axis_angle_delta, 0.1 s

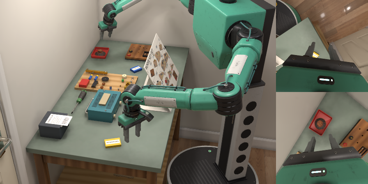R 485 -720 164, 10 -33 -94, -97 -26 0, 48. L 624 323 191, 0 1 -100, 93 38 1, 48. Base. Camera 982 1522 1245, -25 -79 -55, -95 31 0

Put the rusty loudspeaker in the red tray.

done
